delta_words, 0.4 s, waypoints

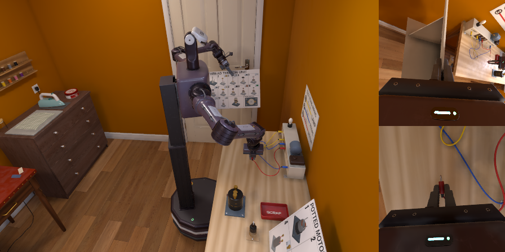R 273 1024 1107, 5 95 31, 98 0 -19, 11. L 259 793 1840, 48 74 -47, -8 -50 -86, 3. Base. Camera 1095, -6 56 83, 99 11 0

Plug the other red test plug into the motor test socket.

R right 33 up 1 away 11 cw 31 close 10 L left 1 up 1 tipaway 0 close 3 B500500500
